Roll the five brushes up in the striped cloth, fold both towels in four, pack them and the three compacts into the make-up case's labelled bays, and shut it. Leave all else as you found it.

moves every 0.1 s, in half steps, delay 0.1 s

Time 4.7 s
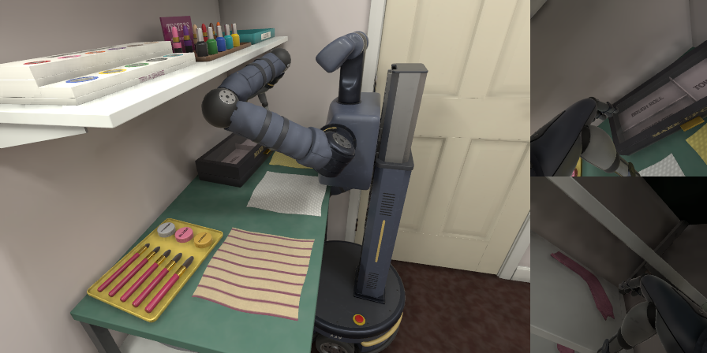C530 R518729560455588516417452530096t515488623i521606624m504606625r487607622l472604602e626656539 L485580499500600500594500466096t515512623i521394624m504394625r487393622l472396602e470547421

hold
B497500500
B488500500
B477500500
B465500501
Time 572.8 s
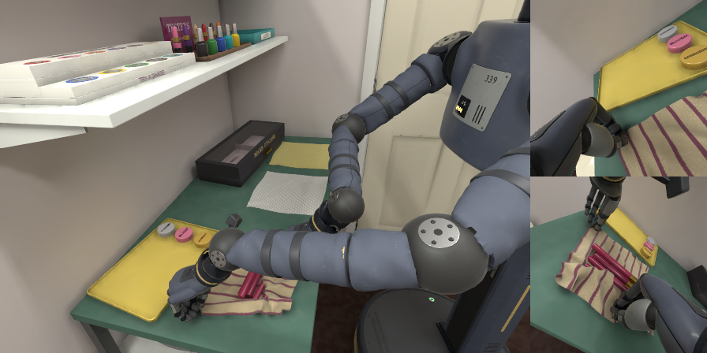C530 R510635373499600500404499527000t513546624i521551626m503547625r487547621l472549609e555575444 L454635351501600505599500486000t517460625i517450625m504453626r487453622l472451609e549565314

hold
R501506501
R506506500
R508508500
R510508501
R510508501
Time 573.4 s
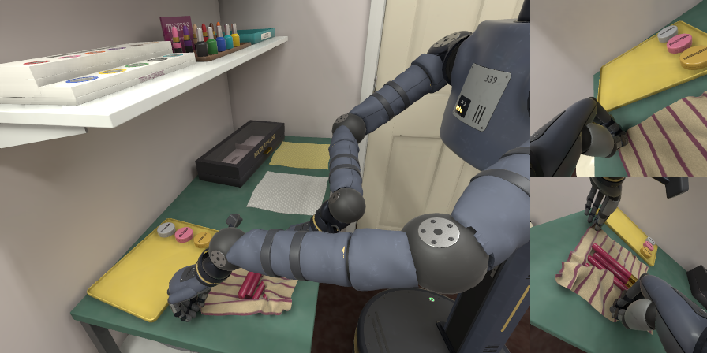C530 R510635373498600500404498527000t513547624i521552626m503547625r487547621l472549609e556576444 L454635351501600505599500486000t517460625i517450625m504453626r487453622l472451609e549565314

R511508500
R513510501
R513510501
R513508501
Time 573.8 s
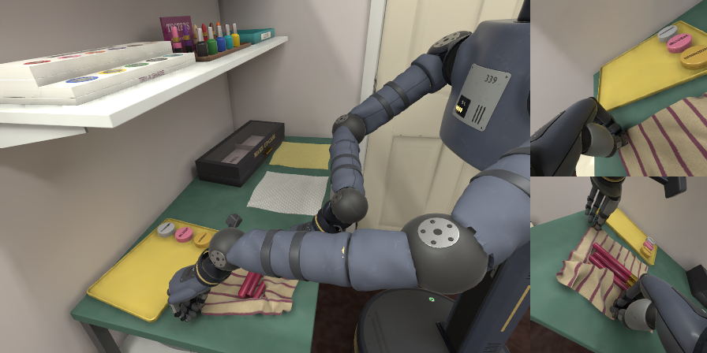C530 R511635373498600500404498527000t513547624i521552626m503548625r487547621l472549609e556576445 L454635351501600505599500486000t517460625i517450625m504453626r487453622l472451609e549565314

R513508501
R511508500
R511508500
R513508501
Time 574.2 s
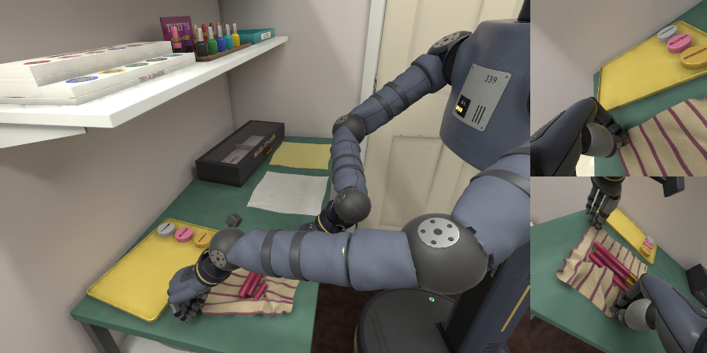C530 R513635373498600500404498527000t513547624i521552626m503548625r487547621l472549609e556576445 L454635351501600505599500486000t517460625i517450625m504453626r487453622l472451609e549565314

R513510501
R511510500
R513508499i498480491
hold
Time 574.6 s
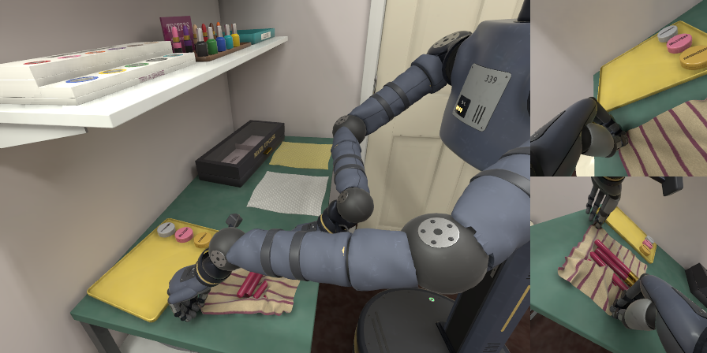C530 R514635373498600500404498528000t513547624i521552626m503548625r487547621l472549609e556577445 L454635351501600505599500486000t517460625i517450625m504453626r487453622l472451609e549565314

hold
R508510500
hold
hold
hold
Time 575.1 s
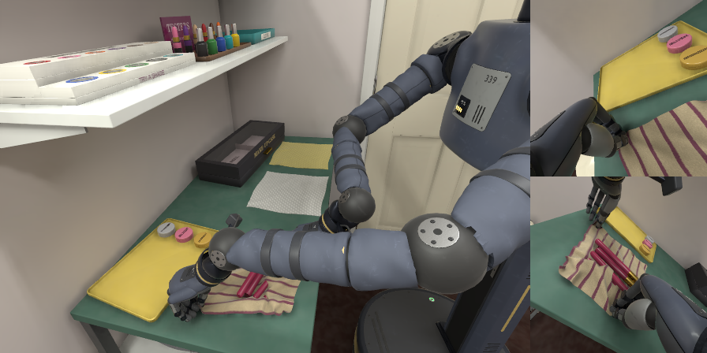C530 R514635373498600500404498528000t514547624i521552626m503548625r487547621l472549609e556577445 L454635351501600505599500486000t517460625i517450625m504453626r487453622l472451609e549565314

hold
hold
hold
hold
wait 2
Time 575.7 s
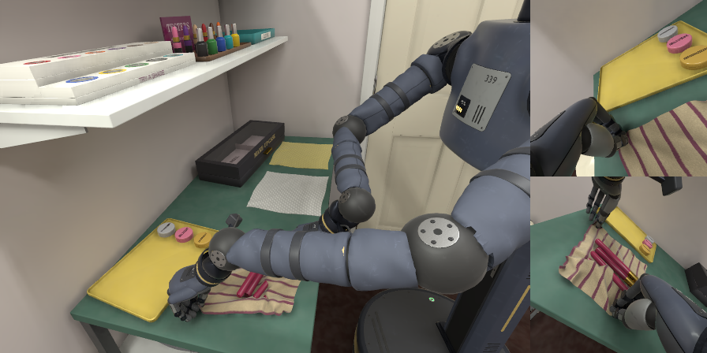C530 R514635373498600500404498528000t514547624i521552626m503548625r487547621l472549609e556577445 L454635351501600505599500486000t517460625i517450625m504453626r487453622l472451609e549565314

R507498501t505524488i498481492m502493496
R507488504t503513494i499490496m501500498r500506501l499505501
R500478506501498499500t502493499i500506500m500509500r500511501l499514501
R497472508501500499500t502486500i500515500m500518500r499518501l500521501
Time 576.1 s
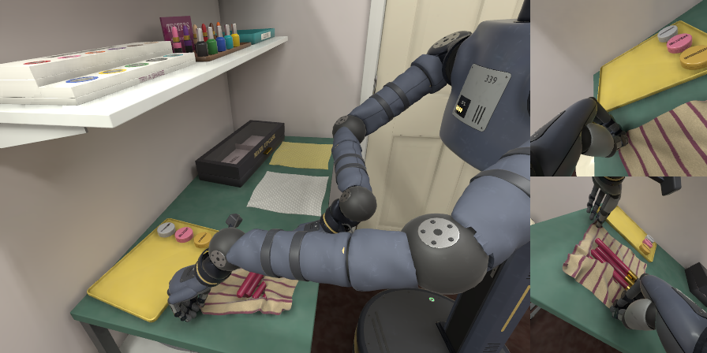C530 R516634374499600500404499527000t514547624i521552626m504548625r487548621l472550610e556577446 L454635351501600505599500486000t517460625i517449625m504453626r487453622l472451609e549565314

R497474523500504500500t501483501m500516501r500514500l501515499
R496480538501508501500t501485501m500512501r501508499
R495482545501510501500i500506499r501505499l501502499
R495482545501512501500t500496500m500502500e493492533
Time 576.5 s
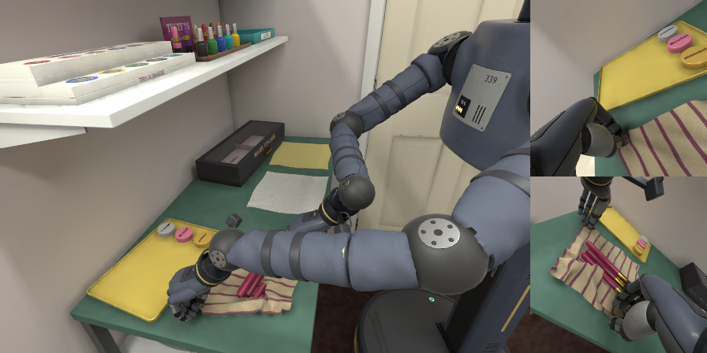C530 R515629378499600501404499530020t515531624i521565626m504565625r487565622l472568610e555576450 L454635351501600505599500486000t517460625i517449625m504453626r487453622l472451609e549565314

R495482545501512501500e493490533
R496484541500510500500
R497490525500506500500
hold
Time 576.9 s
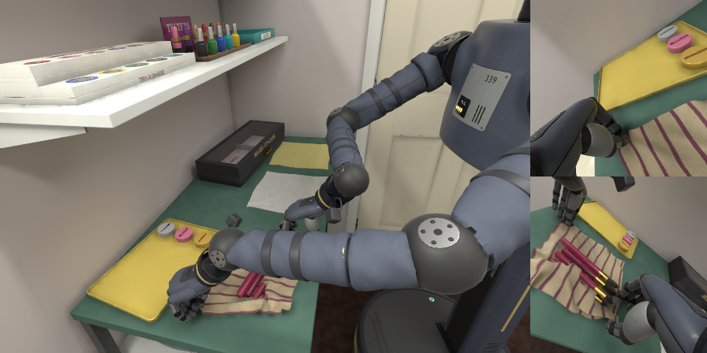C530 R514625389498600501408498538026t515527624i521567626m504567625r488568621l472569609e554574458 L454635351501600505599500486000t517460625i517449625m504453626r487453622l472451609e549565314

R500500500
hold
hold
hold
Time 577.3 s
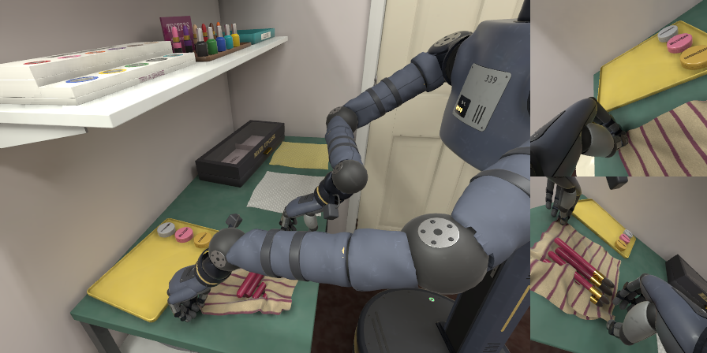C530 R514625389498600502408498538026t515527624i521567626m504567625r488568621l472569609e554574458 L454635351501600505599500486000t517460625i517449625m504453626r487453622l472451609e549565314

hold
L501502504500502500500
L501502510500506500500
L503502514500506500500
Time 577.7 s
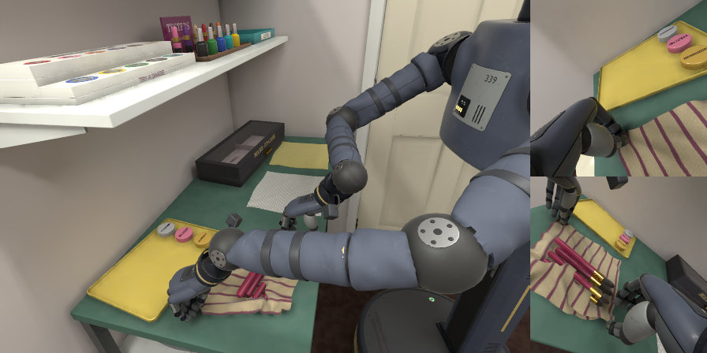C530 R514625389498600502408498538026t515527624i521567626m504567625r488568621l472569609e554574458 L454635351501600505599500486000t517460625i517449625m504453626r487453622l472451609e549565314

L503500514500506500500
L504502513500506500500
L503502511500506500500
hold
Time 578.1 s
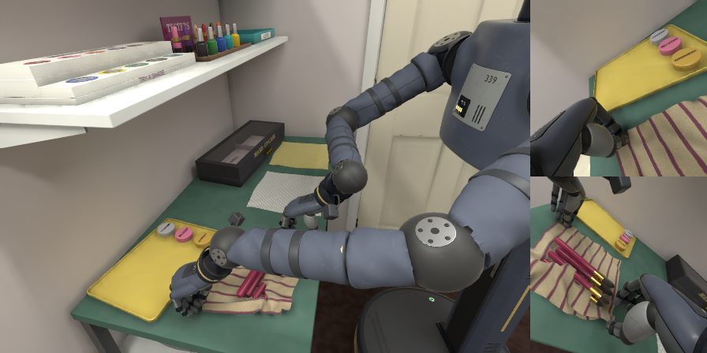C530 R514625389498600502408498538026t515527624i521567626m504567625r488568621l472569609e554574458 L455635354501600505598500481000t517460625i517449625m504453626r487453622l472451609e548565315

hold
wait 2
Lt501482492i503511496m500502497r500496501l499497501
Lt499500498i503498500m500490500r499486501l498486502
Lt498517500i502482501m500478501r499474502l499479501
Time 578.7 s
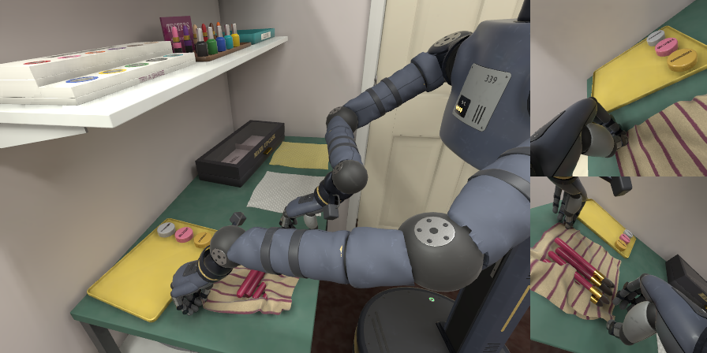C530 R514625389498600502408498538026t515527624i521567626m504567625r488568621l472569609e554574458 L455635355501600505598500480000t518460624i520449626m504452624r487448622l471447610e548565315

Lt497521500i501478501m500472502r500477500l501479499
Lt499520500i501478499m500482500r501486499
Lt500510500m500491499r501495498l502492499
Lt500503500i501495499l501495500
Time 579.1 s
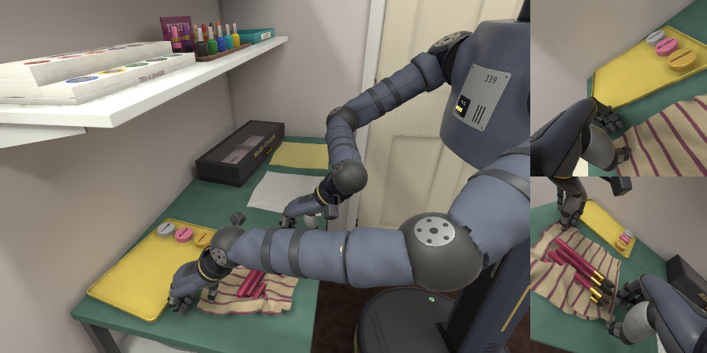C530 R514625389498600502408498538026t515527624i521567626m504567625r488568621l472569609e554574458 L455635355501600505598500480040t515481624i521427626m504426626r487426622l472426609e548565315

hold
hold
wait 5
L500490500
L501478499501500501500
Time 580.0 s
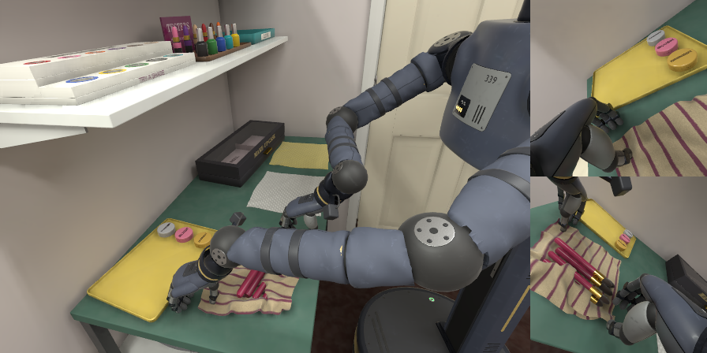C530 R514625389498600502408498538026t515527624i521567626m504567625r488568621l472569609e554574458 L455635355501600505598500480041t515481625i521425625m504425625r487426621l473423610e548565315

L500470497503500503500
L503470497
R500502497503502506500 L523472491504502501500
R499504493507502516500 L554474486507506501500
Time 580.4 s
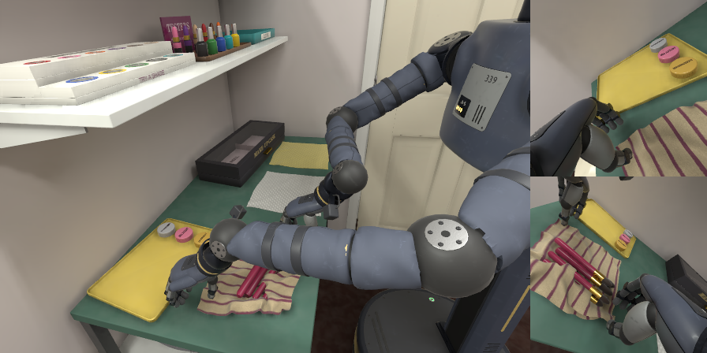C530 R514625389498600502408497538026t515527624i521567626m504567625r488568621l472569609e554574458 L455629354500600507598502480041t515481625i521425625m504425625r487426621l473423610e549564312

R497506489509502523500 L572478478510508501500
R496504487510504524500 L576476477511508503500e553488418
R496506487510504524500 L578478478510508501500
R496508490510504524500e515520470 L578480481510508501500
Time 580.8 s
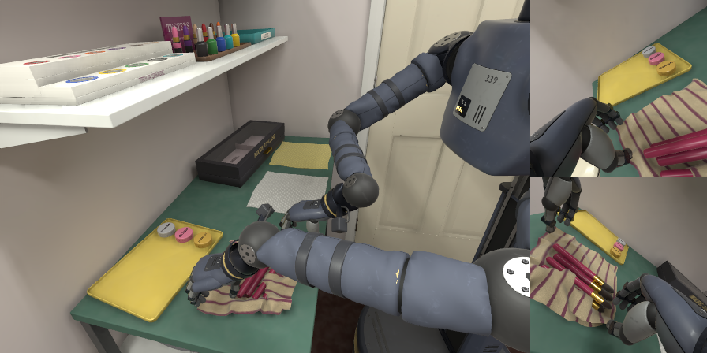C530 R512626387482598509410480540026t515527624i521567626m504567625r488568621l472569609e554575454 L470624350498599513597505475041t515481625i521425625m504425625r487426621l473423610e558562296

R496508490510502521500e522530474 L572488484507506501500
R497508492510502518500e524530476 L568498486507504501500
R497508492507502518500e520524477 L565508488506504500500
R497508492507502518500e518520479 L565510488506506500500
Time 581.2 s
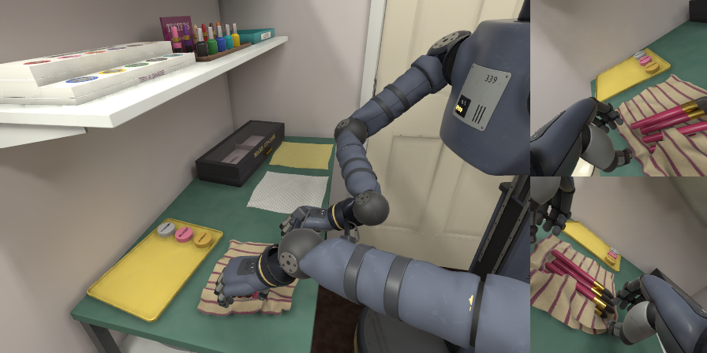C530 R511628385467593517416463539026t515527624i521567626m504567625r488568621l472569609e559581446 L487622346497598519595509471041t515481625i521425625m504425625r487426621l473423610e572560281

R497506492509502517500e520520477 L565508488506506500500
R497508492509502517500e523522477 L564508487506504500500
R499504493504500513500e517516486 L545506491506502500500
hold
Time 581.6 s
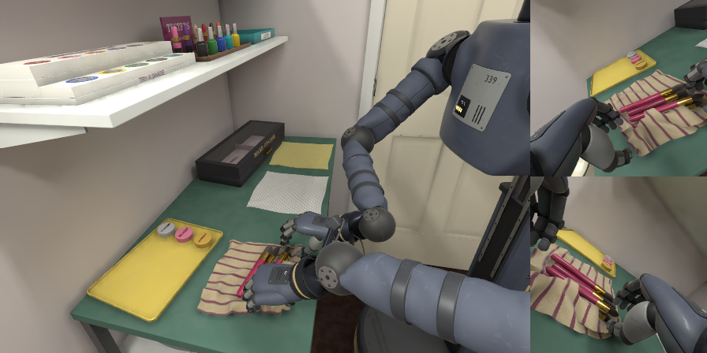C530 R510629383457588522421452538026t515527624i521567626m504567625r488568621l472569609e562584443 L498624344497597522594510469041t515481625i521425625m504425625r487426621l473423610e580558275

R499500501 L501500501
R499502501500500500500
hold
hold
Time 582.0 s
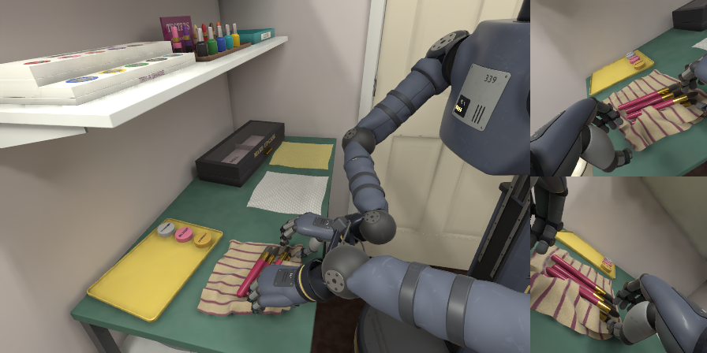C530 R509629383456587522421451538026t515527624i521567626m504567625r488568621l472569609e563585442 L499624344497597523594510469041t515481625i521425625m504425625r487426621l473423610e582558274

R499498501497502494500e504506501 L504502501501498507500
R494498503494504489500e504506504 L510506504504496518500
R492498503493504484500 L513510507506496523500
R492496500491504483500 L514510506506496525500
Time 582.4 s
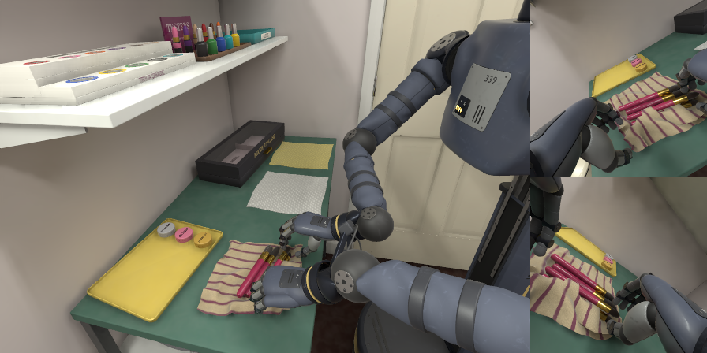C530 R509629384461590520420456540026t515527624i521567626m504567625r488568621l472569609e564586442 L500625345489596525594519471041t515481625i521425625m504425625r487426621l473423610e584559274

R492494500491504483500 L513510507506496525500
R492496503491504483500 L514510508507496524500
R492496503490506484500e490490504 L514508508507496524500
R492496503490506484500e483480503 L514510508506494525500
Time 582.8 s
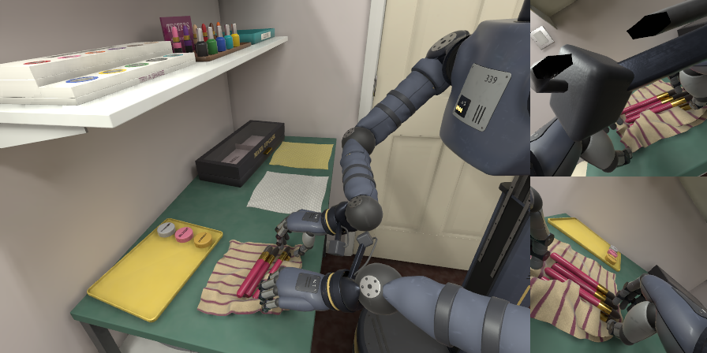C530 R507629384475596514416471546026t515527624i521567626m504567625r488568621l472569609e562584443 L503627347469590529589538475041t515481625i521425625m504425625r487426621l473423610e596570274

R490498501491504483500e479476504 L511512506507494527500
R490502501491504483500e480476506 L508516503509494528500
R492506503490504484500e480476506 L508520500510496527500
R493506504490504484500e482476507 L510522499509494525500
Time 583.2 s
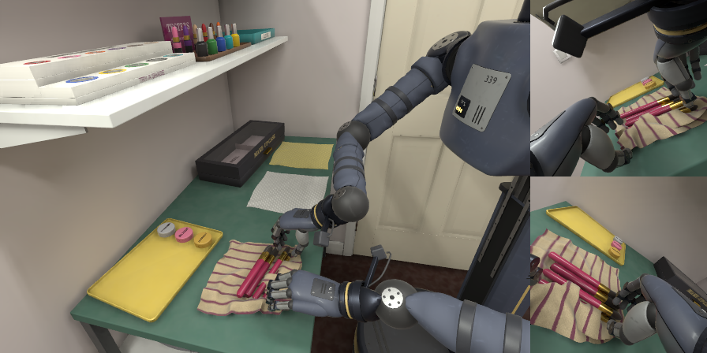C530 R506629384486599509415483550026t515527624i521567626m504567625r488568621l472569609e559581444 L504629348453582533582554481041t515481625i521425625m504425625r487426621l473423610e607582279

R494506503494504489500e486480503 L504518499504496518500
R499508501497502494500 L494510503
R499508499e496494499 L484502504500498503500
R500510500 L483502506
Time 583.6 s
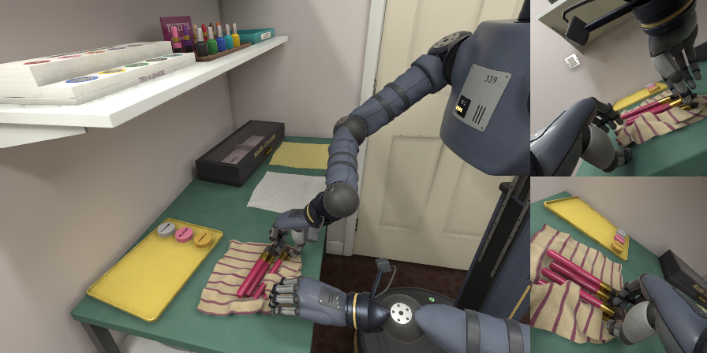C530 R506631384492600505415491552026t515527624i521567626m504567625r488568621l472569609e556577445 L504632348444576534576563484041t515481625i521425625m504425625r487426621l473423610e618594290

R500508500 L484500507
R500508500 L486500509
R500508500 L487502507
R500508500 L486502506
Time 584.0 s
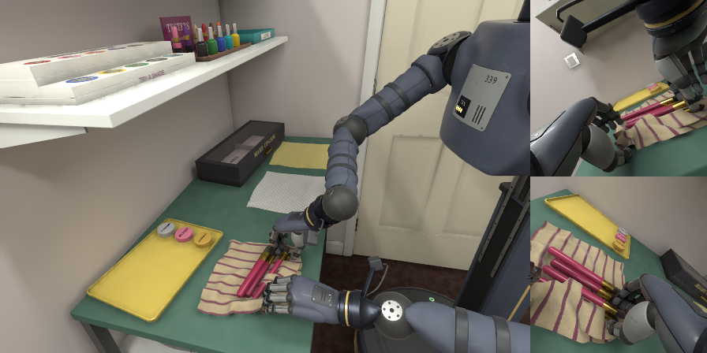C530 R505633384492600505415491552026t515527624i521567626m504567625r488568621l472569609e557577444 L500632349444575534576563485040t515480624i521425625m504425625r487426621l473423610e614596291

R500506500 L490502504
hold
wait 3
L497500500
R499500501 L496500501t501502500
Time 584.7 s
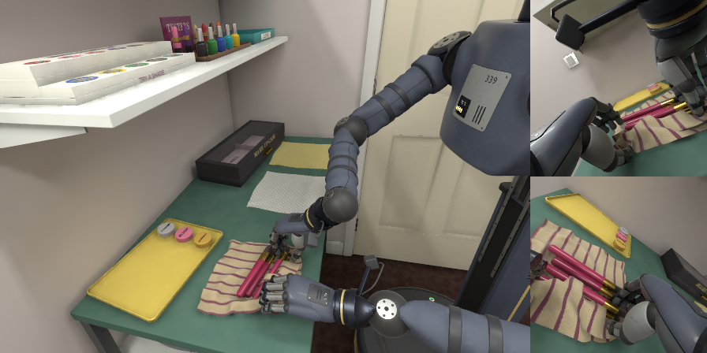C530 R506633384492600505415491552026t515527624i521567626m504567625r488568621l472569609e557577444 L499632350444576534576563485040t515480624i521425625m504425625r487426621l473423610e613596292

L493500501
R496498501 L492500503
L492500503
R497496500 L494496503t500501500
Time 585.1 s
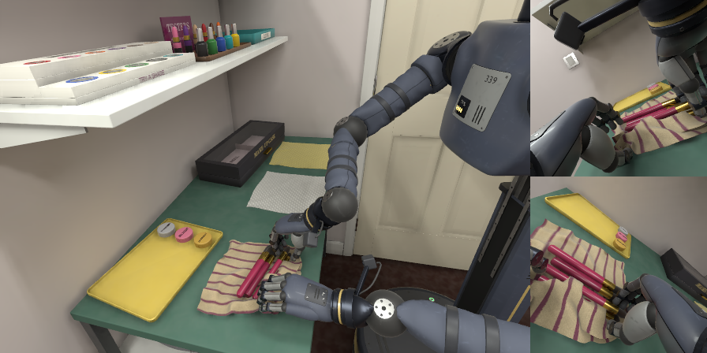C530 R505633384492600505415490552026t515527624i521567626m504567625r488568621l472569609e557577444 L498632350444575534576563485041t516481624i521425625m504425625r487426621l473423610e611596292

R499498501500500503500 L497492503
R499498501 L499488501t499500500
R499498501 L500488500
L500492500
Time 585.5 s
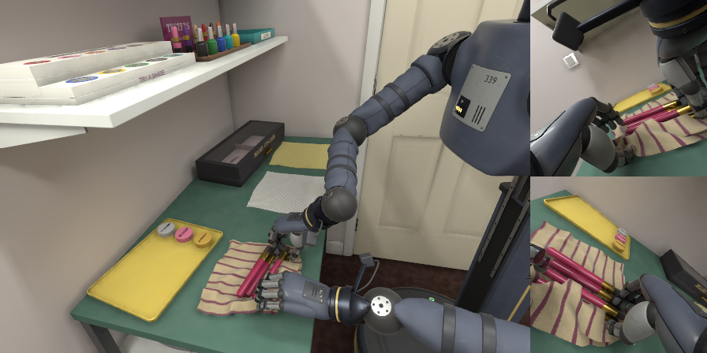C530 R505633384491599506415489552026t515527624i521567626m504567625r488568621l472569609e557577445 L497630350444576534576563485042t515482624i521425625m504425625r487426621l473423610e611595291

Lt500499500
hold
hold
Rt500505500i500494500m500495500r500496500l500495500 L503502500t500495500i500505500m500505500r500505500l500503500
L506502500
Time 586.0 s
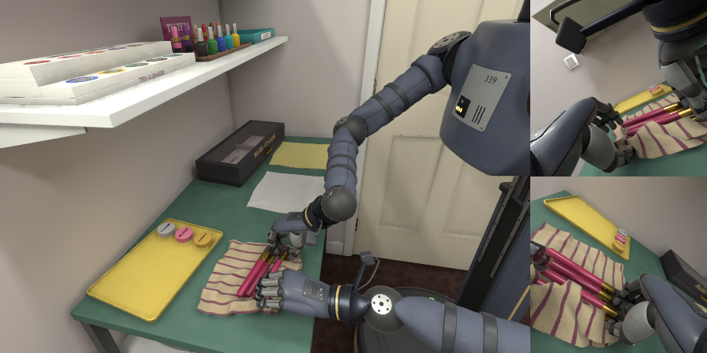C530 R504633384491599506415489552026t515527624i521567626m504567625r488568621l472569609e556577444 L497629350444575534576563485041t515481624i521425625m504425625r487426621l473423610e610595291

Rt500505500i500494500m500495500r500496500l500495500 L506504500i500505500m500505500
Rt500504500i500494500m500494500r500496500l500494500 L506502500t500496500i500505500m500505500r500505500l500503500
Rt500504500i500494500m500495500r500496500l500494500 L506504500t500496500i500505500m500505500r500505500l500503500
Rt500504500i500494500m500494500r500496500l500494500 L506504500t500496500i500505500m500505500l500503500
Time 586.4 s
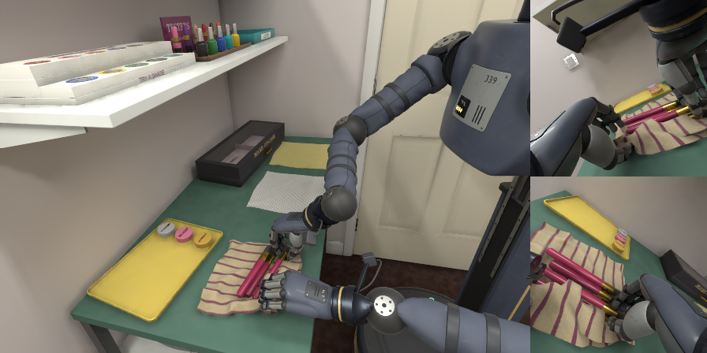C530 R504633384491599506415489552011t515533625i521559626m504559626r488562621l472561610e556577444 L499630350444575534576563485027t515475624i521433626m504433625r487433621l472427610e612595291

Rt499500500i500498500m500494500r500496500l500494500 L506504500t500496500i500505500m500505500r500505500l500504500
Rt500502499i500497499m500499499r500494500l500494500 L507502499t500496500i500505500m500505500r500505500l500505500
Rt501511496i500493497m500498498r500492500 L506502497t500496500i500505500m500505500r500505500l500505499
Rt502520493i499490496m500497497 L504504499t500496500i500506500m500505500r500505500l500506499
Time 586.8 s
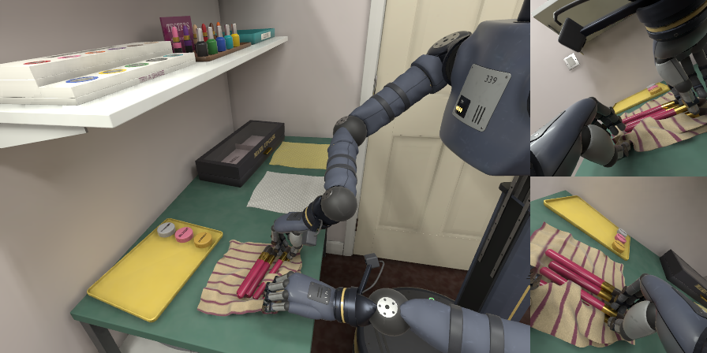C530 R504632384491599505415489552010t515532625i521557626m504557626r488557621l472555610e556577444 L500631350444575534576563485018t515471624i521438626m504438625r487438621l472432610e613595291

Rt502525491i499487495m501494498 L504504499t500496500i500506500m500505500r500505500l500506500
Rm501494498r500497499 L506504500t500496500i500506500m500505500r500505500
L506502500t500495500i500506500m500506500r500505500l500505500
Rt502522492i499486495m500494497r501496498 L506502500t500495500i500506500m500506500r500505500l500506500
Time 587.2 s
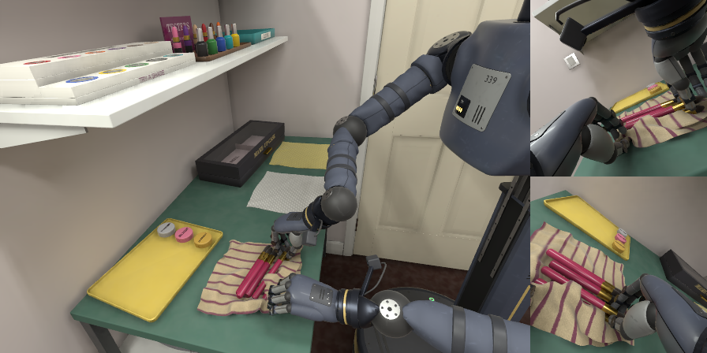C530 R504633384491599506415490552007t516535624i521557626m504557626r487553622l472553609e556577444 L501632350444575534576563485005t515465624i521446626m504445626r487445622l472439609e615596292

Lt500495500i500506499m500506500r500505500l500506500
Lt500495500i500506499m500506500r500505500l500505500
Lt500495500r500505500l501506500
Lt500494500l501506500
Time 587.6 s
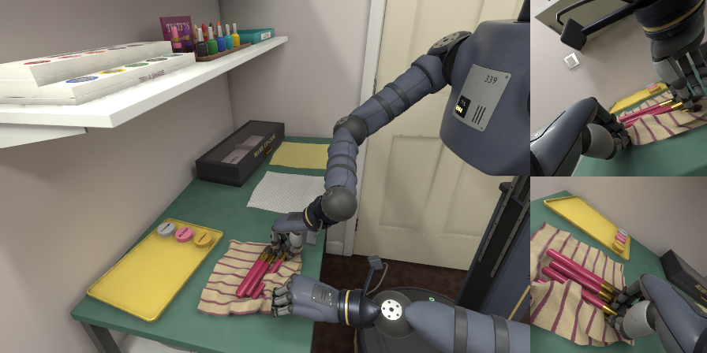C530 R504633384491599505415489552007t516534624i521557626m504557625r488553622l472553609e556577445 L501632350444575534576563485000t515462625i522450625m504451626r487450622l472445609e615596292

Lt500493499m500502499l501505500
Lt500492499
Lt500491497i499504498m501503498
Lt501483493i498509496m501506497
Lt503475489i498513494m501508496
